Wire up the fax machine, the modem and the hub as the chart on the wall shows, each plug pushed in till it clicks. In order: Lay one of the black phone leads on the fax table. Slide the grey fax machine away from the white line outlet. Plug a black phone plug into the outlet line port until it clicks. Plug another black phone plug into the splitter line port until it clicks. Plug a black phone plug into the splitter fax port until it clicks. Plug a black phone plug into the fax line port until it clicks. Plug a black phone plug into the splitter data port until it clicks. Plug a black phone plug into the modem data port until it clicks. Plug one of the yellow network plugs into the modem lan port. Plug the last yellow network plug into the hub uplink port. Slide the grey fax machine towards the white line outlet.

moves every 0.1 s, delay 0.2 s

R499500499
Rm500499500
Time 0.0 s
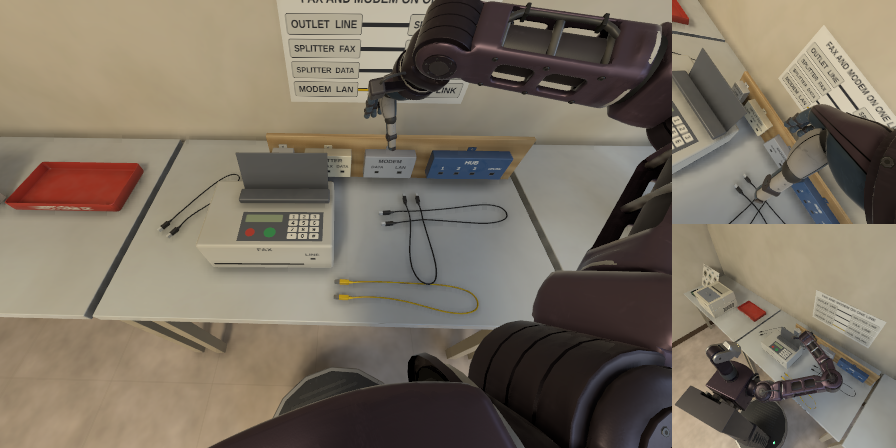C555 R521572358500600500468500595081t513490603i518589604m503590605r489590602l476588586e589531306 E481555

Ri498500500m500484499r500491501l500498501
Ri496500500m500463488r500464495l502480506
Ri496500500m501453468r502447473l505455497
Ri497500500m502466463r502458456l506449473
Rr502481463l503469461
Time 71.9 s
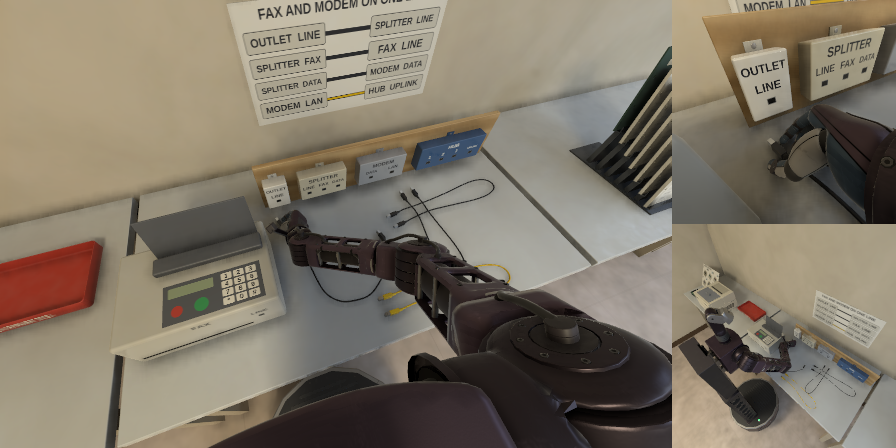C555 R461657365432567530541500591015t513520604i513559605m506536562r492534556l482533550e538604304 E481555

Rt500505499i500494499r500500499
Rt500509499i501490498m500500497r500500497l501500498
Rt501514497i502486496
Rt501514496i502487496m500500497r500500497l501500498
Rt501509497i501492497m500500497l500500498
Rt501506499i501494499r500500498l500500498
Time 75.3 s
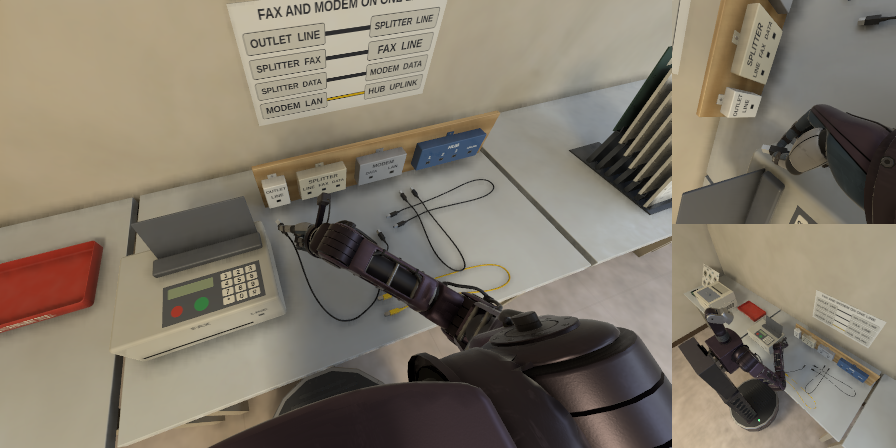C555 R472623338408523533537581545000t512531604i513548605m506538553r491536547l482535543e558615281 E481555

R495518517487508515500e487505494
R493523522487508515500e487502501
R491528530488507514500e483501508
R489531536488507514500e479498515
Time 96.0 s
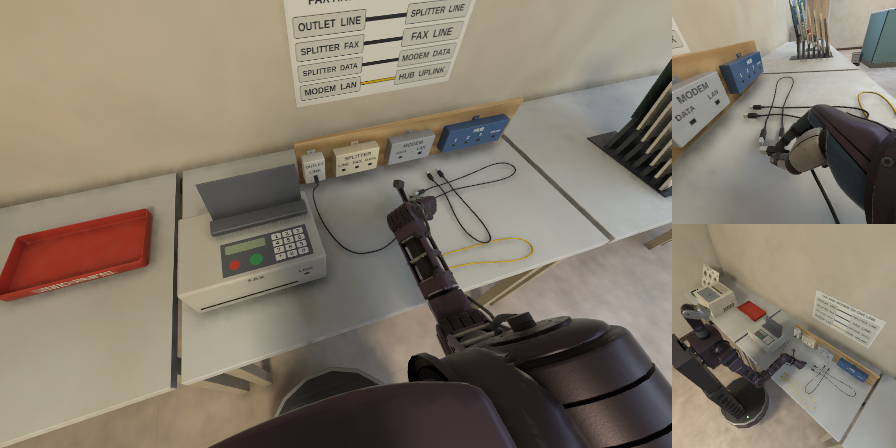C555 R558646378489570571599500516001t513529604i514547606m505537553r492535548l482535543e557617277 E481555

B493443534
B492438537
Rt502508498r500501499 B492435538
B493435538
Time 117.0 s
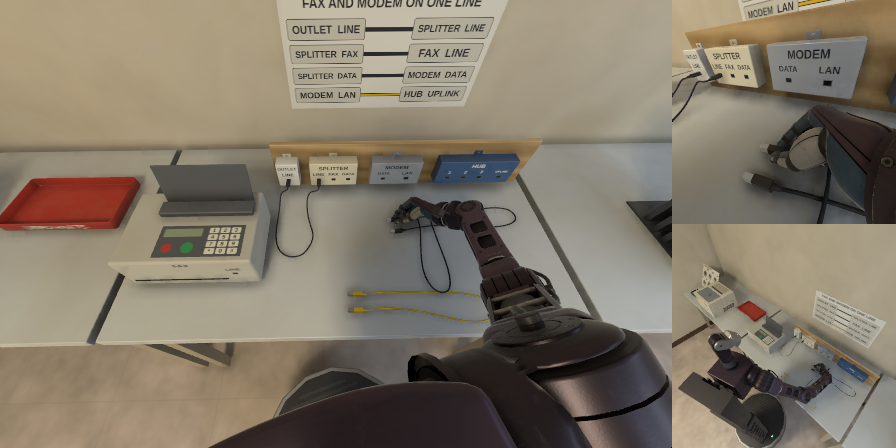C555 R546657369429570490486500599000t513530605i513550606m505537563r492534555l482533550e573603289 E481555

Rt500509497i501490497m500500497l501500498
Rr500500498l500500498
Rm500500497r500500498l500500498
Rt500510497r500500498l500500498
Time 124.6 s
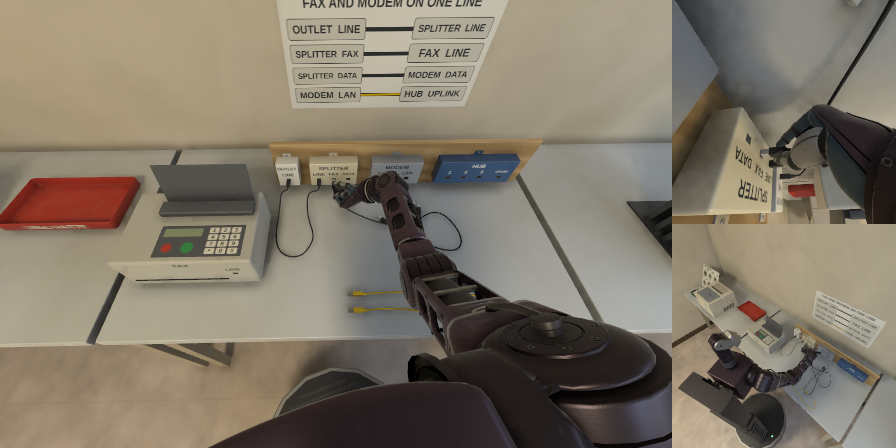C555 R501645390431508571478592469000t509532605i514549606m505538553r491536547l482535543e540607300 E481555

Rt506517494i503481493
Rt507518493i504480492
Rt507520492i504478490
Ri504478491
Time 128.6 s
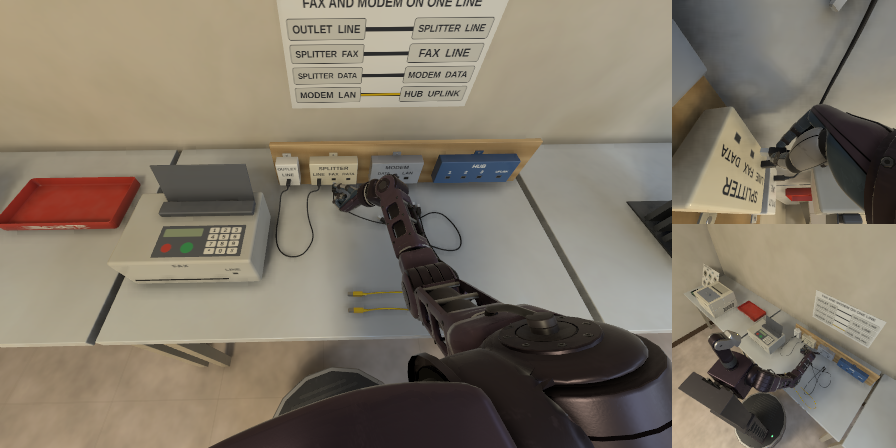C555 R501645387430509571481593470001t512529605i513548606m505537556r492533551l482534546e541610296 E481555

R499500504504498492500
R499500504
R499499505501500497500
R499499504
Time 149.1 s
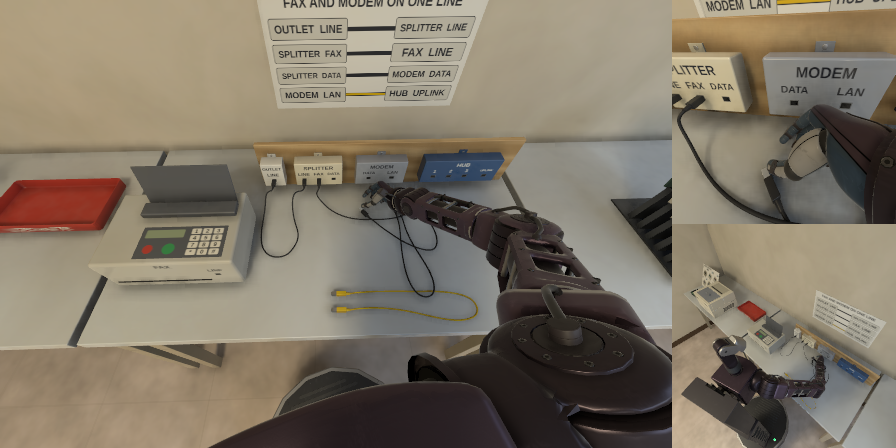C555 R523654385435575510516500599016t513520604i512560606m505537562r492533555l482532550e574589304 E481555

R507473479502519502500
R507479478502520502500
R506485479502520502500
R505490479502520502500
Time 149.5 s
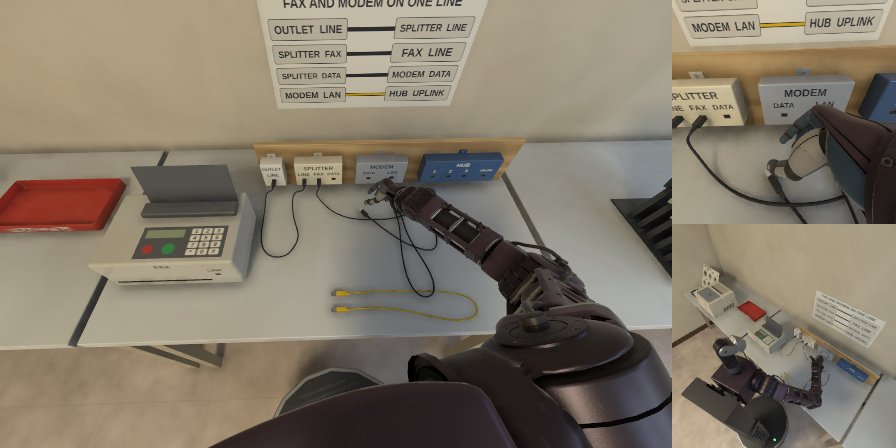C555 R525643379437575522533500594016t513520604i512560606m505537562r492533555l482533550e580598290 E481555

R504493479502521503500
R502497479501521503500
R501502480501520502500e480522475
R500507483501517501500
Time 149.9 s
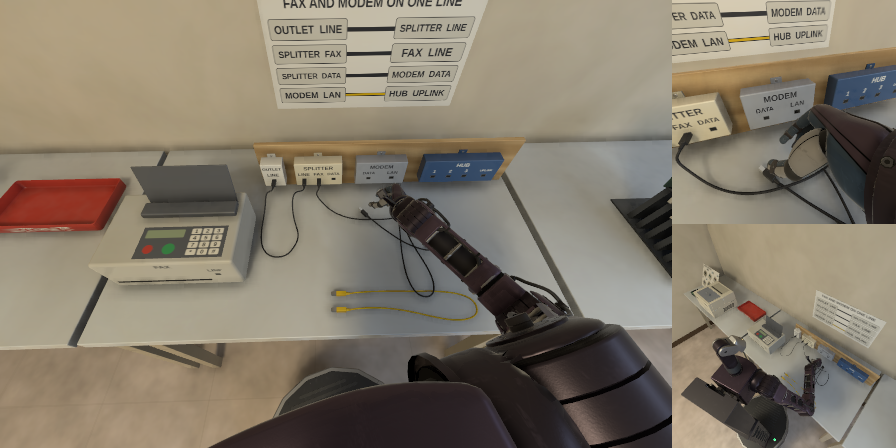C555 R528638372444572540557499582016t513520604i512560606m505537562r492533555l482533550e577607278 E481555

R498511488501513501500
R496516494501509501500
R495517498501507501500
R495514501
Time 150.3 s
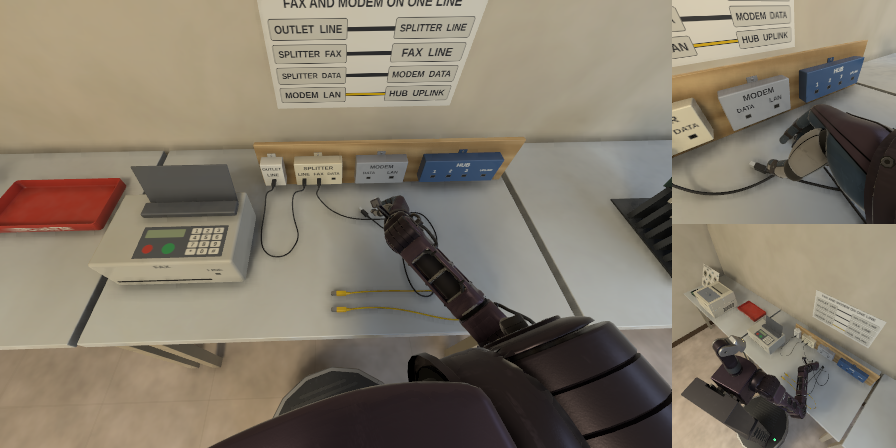C555 R530640366453571553574499567016t513520604i512560606m505537562r492533555l482533550e570614270 E481555

R496508501500502500500
R497504501
hold
hold
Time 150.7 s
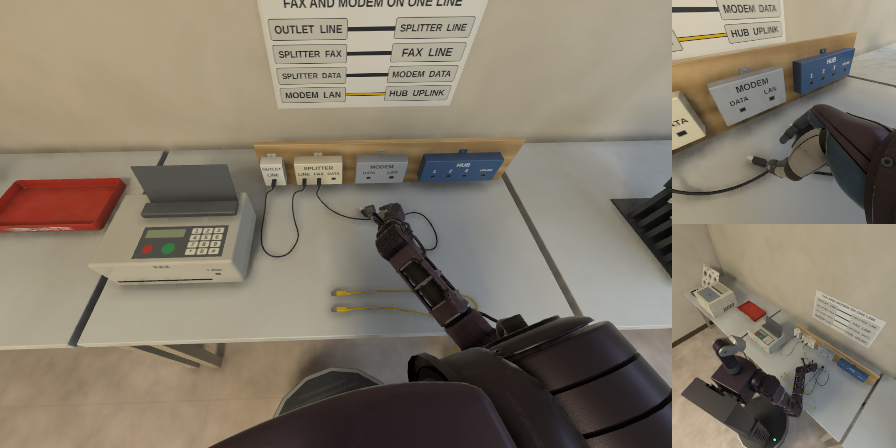C555 R529645366456570556578499562016t513520604i512560606m505537562r492533555l482533550e565617268 E481555

hold
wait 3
R500500501
hold
hold
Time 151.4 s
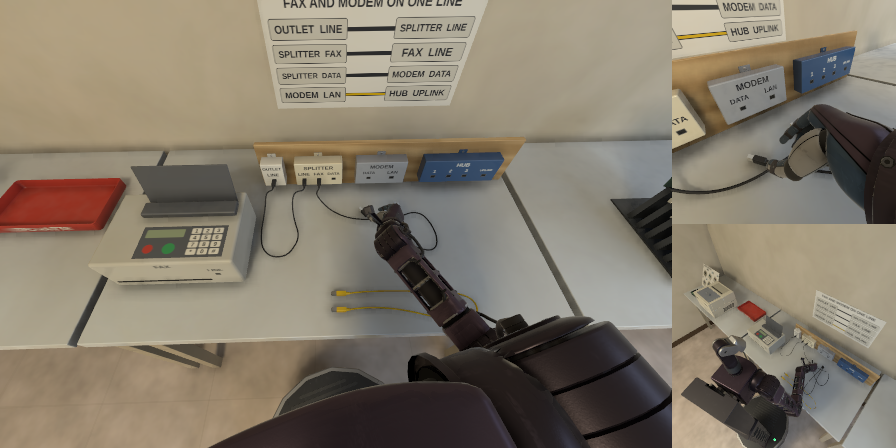C555 R528646366456570556578499562016t513520604i512560606m505537562r492533555l482533550e564617268 E481555

hold
R497502502
R495504506
R491508510500500501500
R490512512
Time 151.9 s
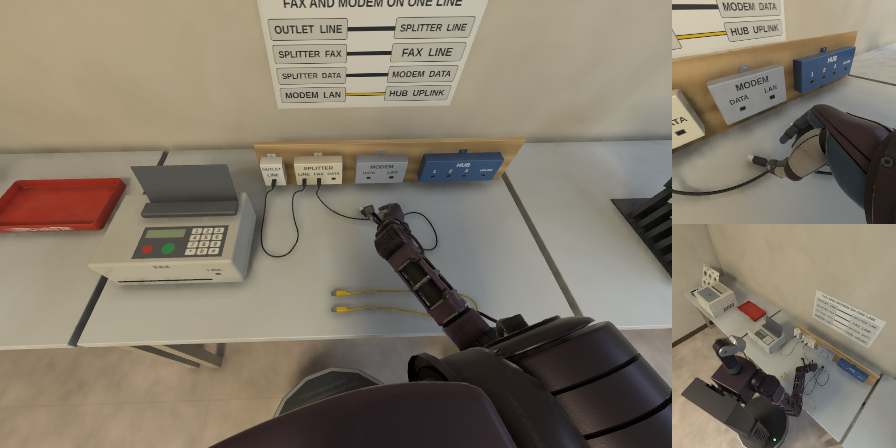C555 R529646366456570556578499562016t513520604i512560606m505537562r492533555l482533550e564617268 E481555

R489514513
R490516512500499500500
R492515509
R494513506
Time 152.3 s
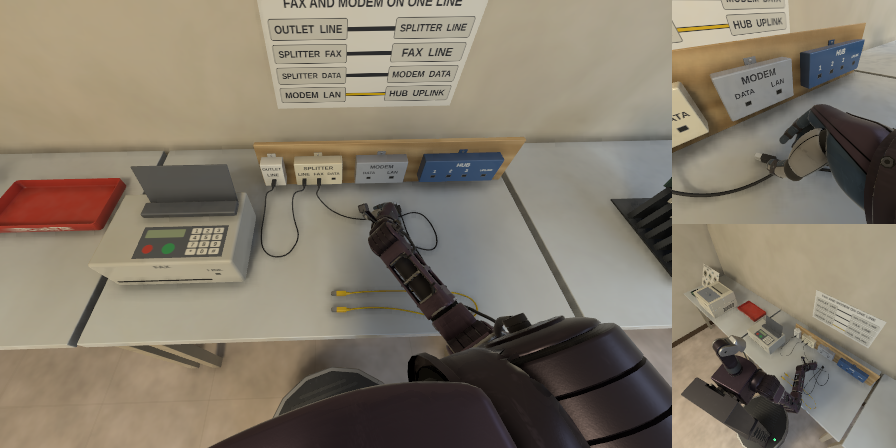C555 R525650371455569556578500562016t513520604i512560606m505537562r492533555l482533550e559618272 E481555

R497510503e497499505
R498508501
R499505500
R499503500
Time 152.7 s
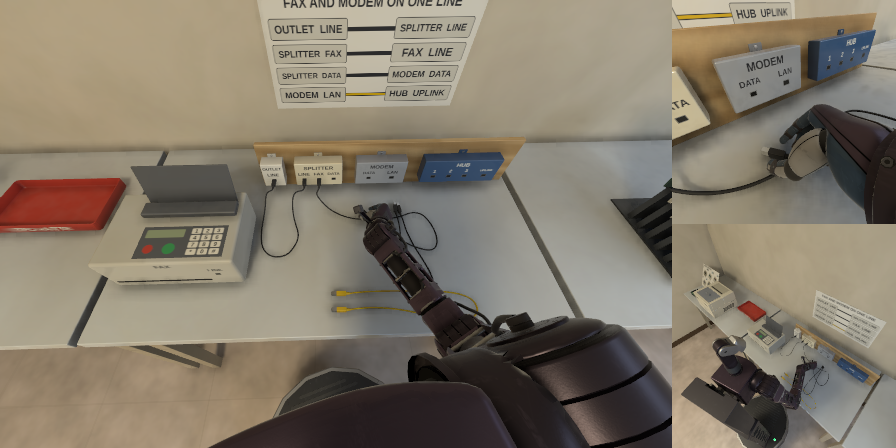C555 R523655373455569556578500563016t513520604i512560606m505537562r492533555l482533550e555618274 E481555

hold
Ri500499499
hold
hold
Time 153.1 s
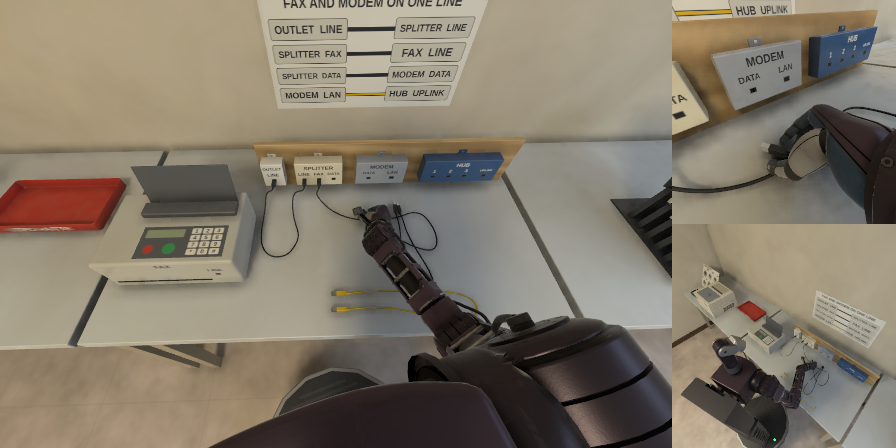C555 R523657374455569556578500563016t513520604i512559606m505537562r492533555l482533550e555618275 E481555

hold
Rt499505500i500496500
hold
Ri500496500
Rt500504500i501496500
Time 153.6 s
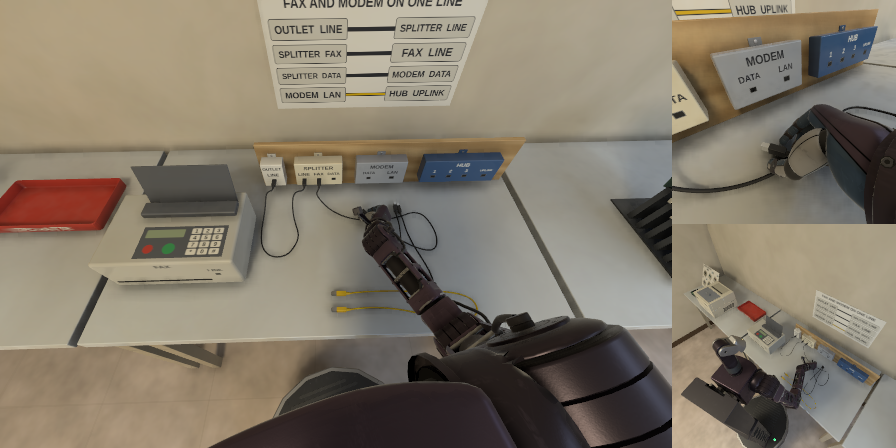C555 R523657374455569556578500563012t513522605i513557605m505537562r492533555l482533550e555618275 E481555

Rt500504500i501496500
Rt499504500i500496500
Rt500505500i500496500
Rt499505500i500496500
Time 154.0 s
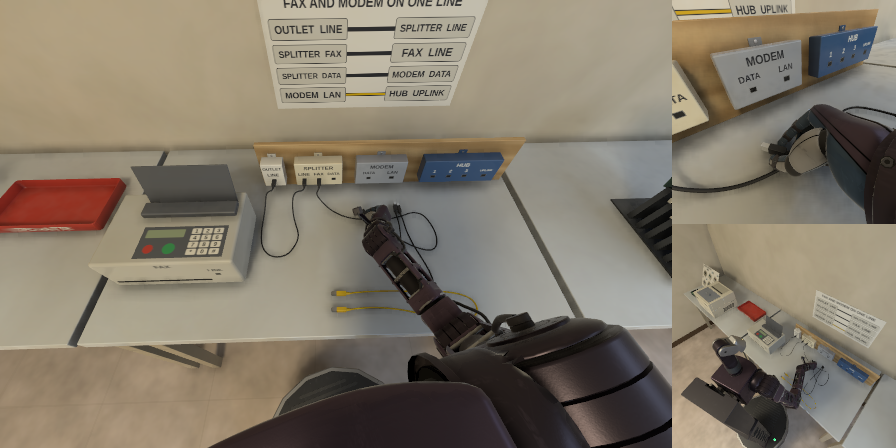C555 R523657374455569556578500563005t513527605i514552605m505537562r492533555l482533550e555618275 E481555

Rt499505500i500495500
Rt500505499i501496499
Rt500513496i502488496m500500498r500501499l500500499
Rt501520492i503481492m500500497r500500497l500500498
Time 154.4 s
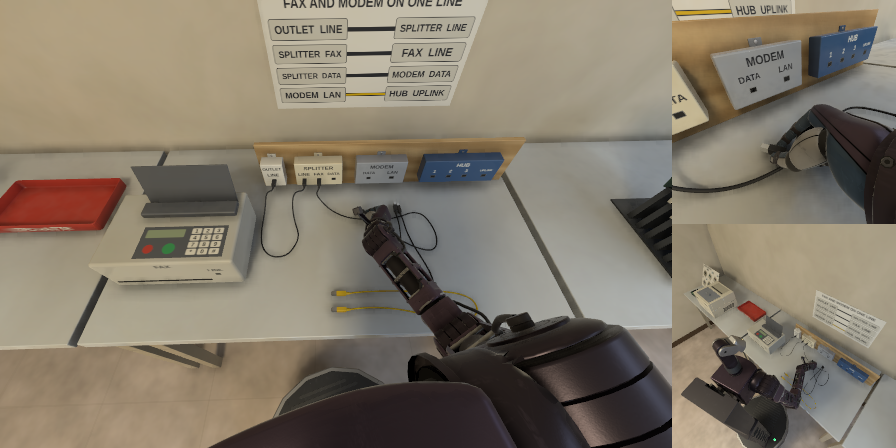C555 R523657374455569556578500563001t513530605i513549606m505537562r492533555l482533550e555618275 E481555

Rt501515495i503485495
Rt500510497i499490497m500500497r500500498l501500498
Rr500500498l501501498
Rm500500497r500500498
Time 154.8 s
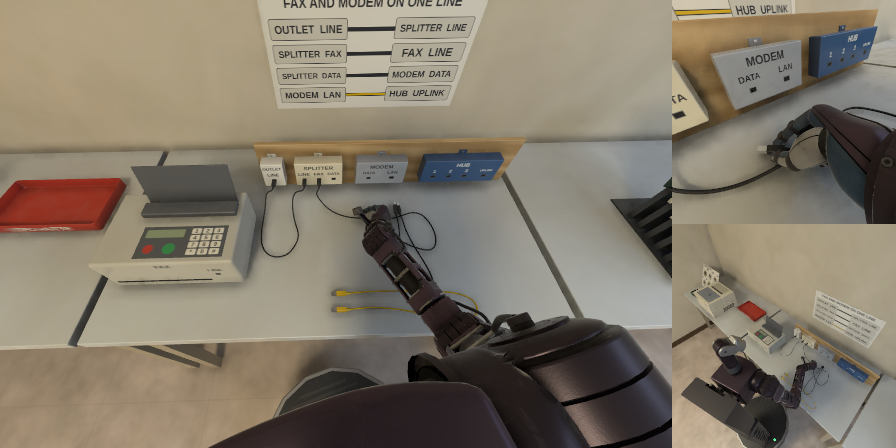C555 R523657374455569556578500563000t513531605i518548606m505537560r492533553l482533548e555618275 E481555

Ri501489496r500500498l500500498
Rt501512496i502487495m500500497r500500498l500500498
Rt501514495i503485494r500500498
Rt501516494i503484494m500500498l500500498
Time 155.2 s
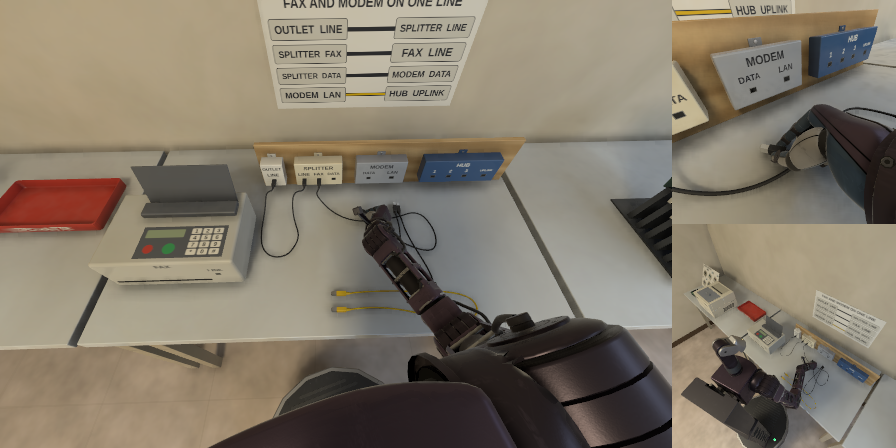C555 R523657374455569556578500563000t513531605i513549606m505537556r492534550l482534546e555618275 E481555

Rt500511497i501489497m500501498r499501499l500501498
Rl500501499
R500497500
R500493500t501513496i503486495r500501499
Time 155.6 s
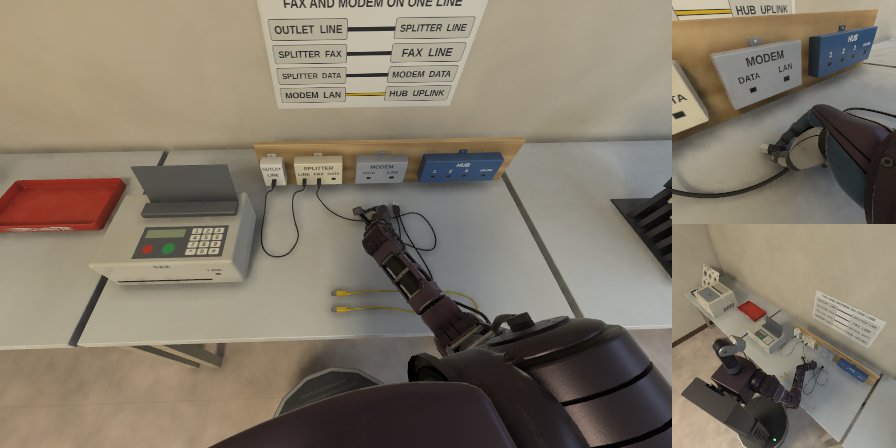C555 R523657374455569556578500563000t513531605i514549606m505537554r492534549l482534543e555618275 E481555

R499487500t501512496i502488496
R499481500500500500500r500501499
R499480500i501488496
R500481500r500501500
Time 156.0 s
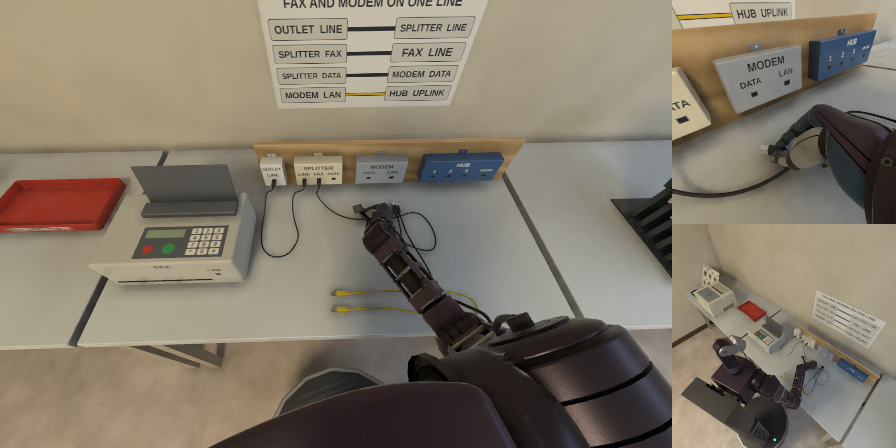C555 R523654374455569556578500563000t512531605i514548606m505538553r492535548l482535543e556618275 E481555

R499485500
R499489499
R499494499
hold
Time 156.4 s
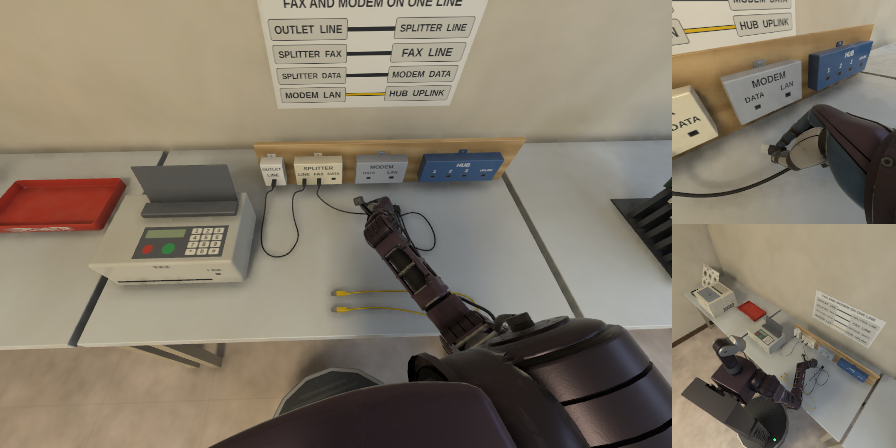C555 R523647374455570556578500563000t512531605i513549607m505538553r492536548l482535543e558617275 E481555

R500499500
hold
hold
hold
B498505498
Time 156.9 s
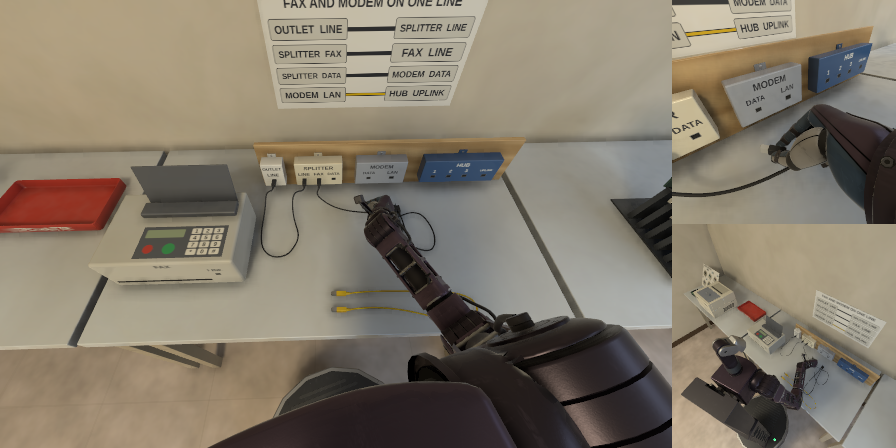C555 R523646374455570556578500563000t512531605i513549607m505538553r492536548l482535543e558617275 E481555

B495514494
B491524489
B487533485
B484541481
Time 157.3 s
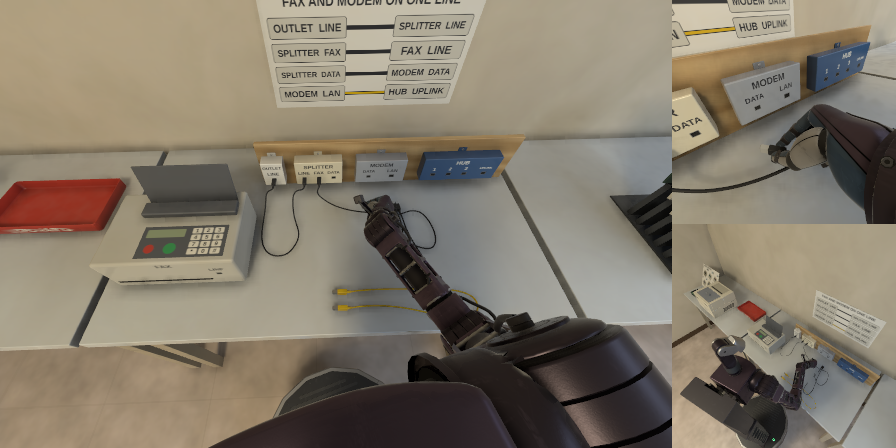C555 R522647373454570555578501563000t512531605i513549607m505538553r492536548l482535543e558617275 E481555

B482549478
B480555475
B478561473
B477564472
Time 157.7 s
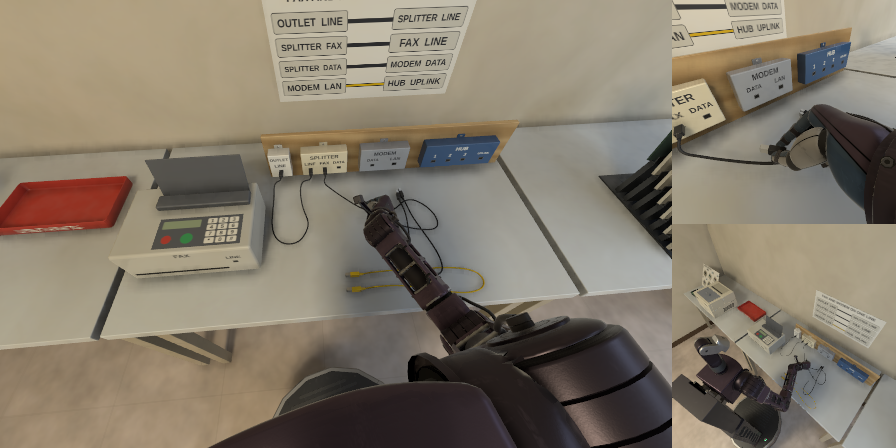C555 R522646374454570556578501563000t512531605i513549607m505538553r492536548l482535543e559617277 E481555

B475568470
B475568469
B476567470
B476566471
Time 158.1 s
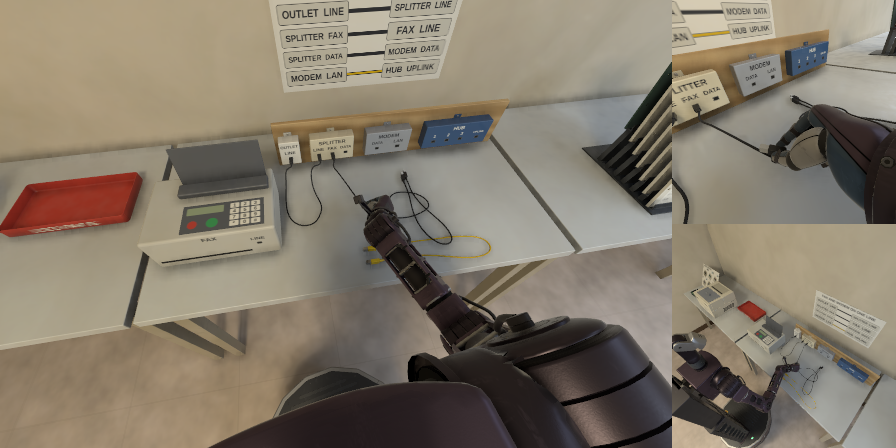C555 R523646374455570556578500563000t512531605i513549607m505538553r492536548l482535543e560617278 E481555

B477564472
B479558474
B481552476
R500501501 B483546479
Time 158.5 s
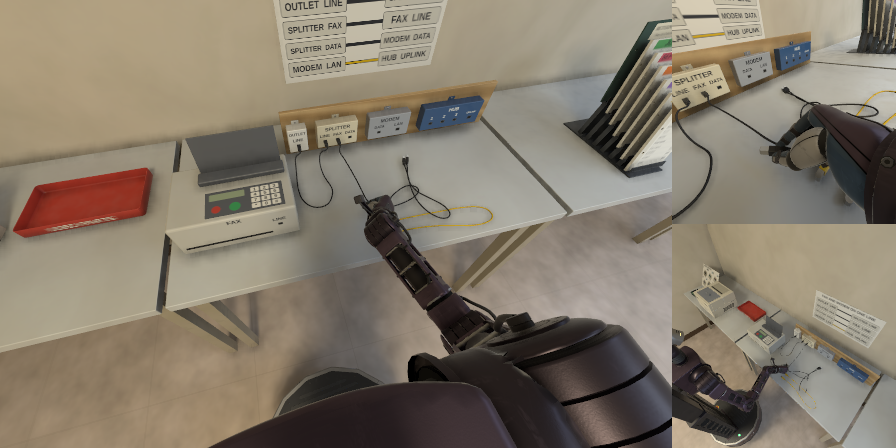C555 R523646374455569556578500563000t511531605i514549607m505538553r492536548l482535543e560617278 E481555

B486538483
B489530487
B492520491
B495510495
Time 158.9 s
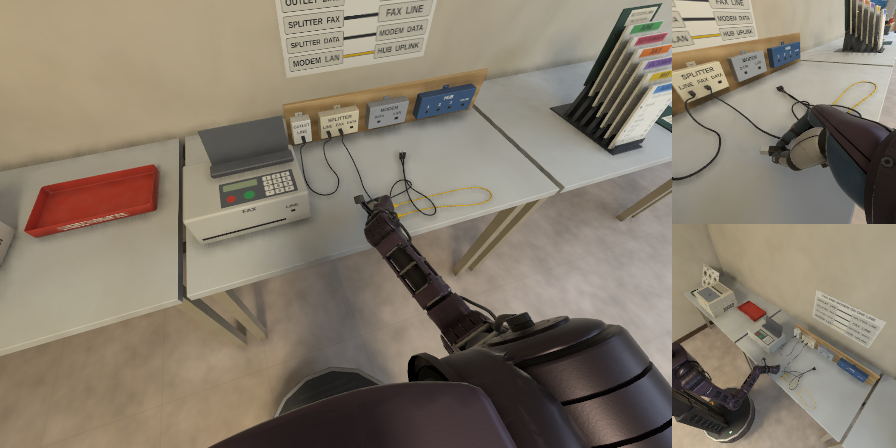C555 R523646374455570556578500563000t511531605i514549607m505538553r492536548l482535543e560617277 E481555

hold
hold
Rt504511497
hold
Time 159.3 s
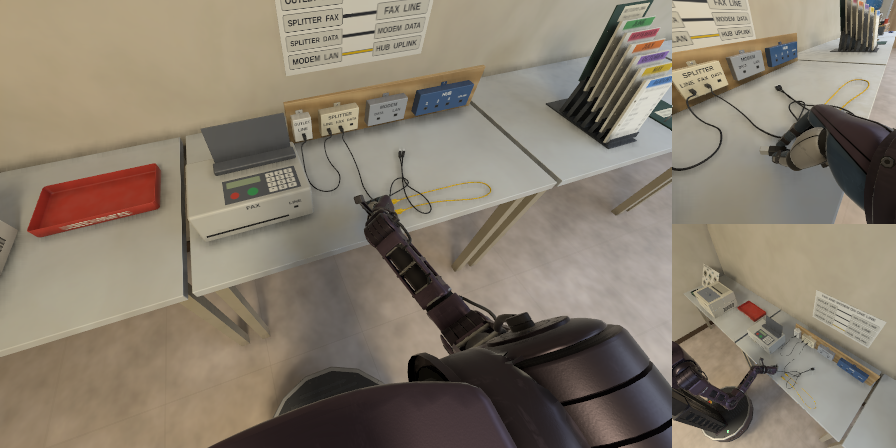C555 R523646374455570556578500563000t511531605i514549607m505538553r492536548l482535543e558617275 E481555

hold
hold
hold
R499499497499500502500
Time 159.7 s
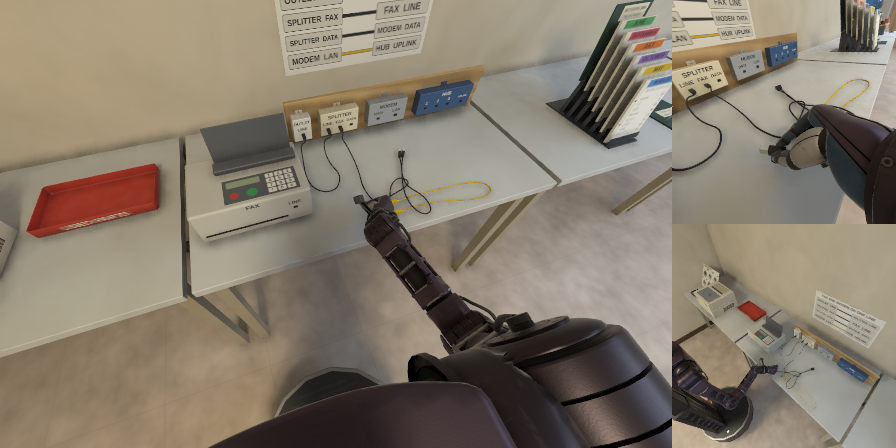C555 R523646374455570556578500563000t512531605i514549607m505538553r492536548l482535543e558617275 E481555

R498499493497501504500
R497497484495502508500
R494496476493503511500
R490495468491503515500
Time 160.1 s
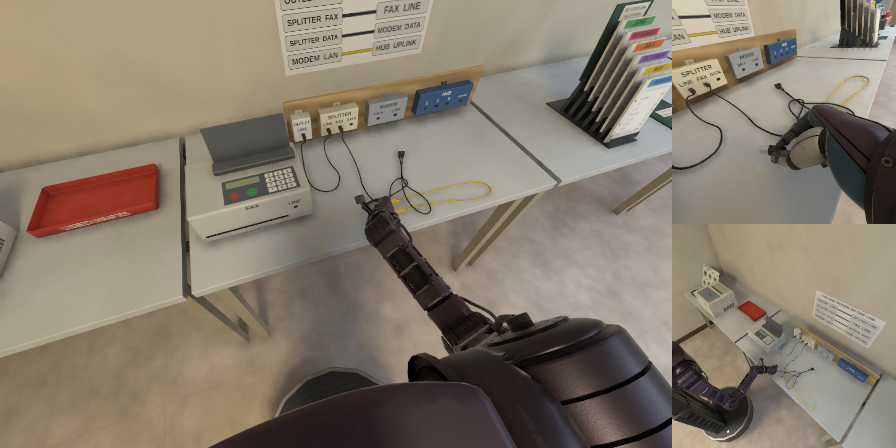C555 R523646372453569554578504562000t512531605i514549607m505538553r492536548l482535543e558617275 E481555

R487495466490504517500
R485496468489504519500t503514495i502486495e502503482
R484497473489504519500t503516494i503484494e500503486
R483497478489504519500t503517494i503482493r500500499e498503489
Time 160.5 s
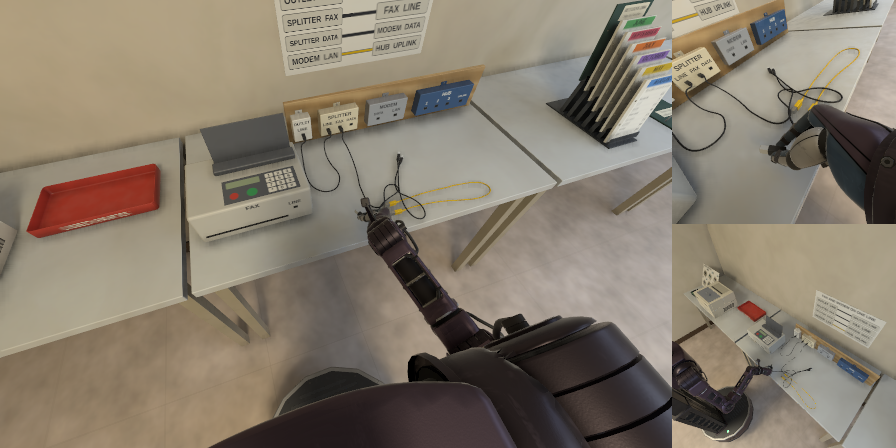C555 R519645362443566550578523558000t512531605i514549607m505538553r492536548l482535543e559618268 E481555

R483498481489504519500t503515495i502484494
R482498484489504518500t503511497i498488496
R482499487489504518500t505510497i497487495
R481500490488504519500t506511497i498487495
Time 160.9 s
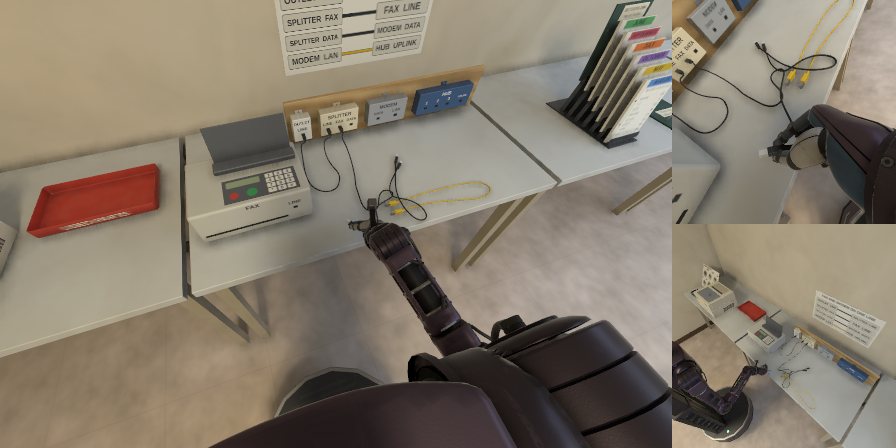C555 R512643352429555544571553547000t510533605i518548607m505538553r492536547l482535543e558620263 E481555

R480501492489504519500i500488495
R479501495489504519500
R478501497489504519500e489502503
R477501500489504519500e497499509
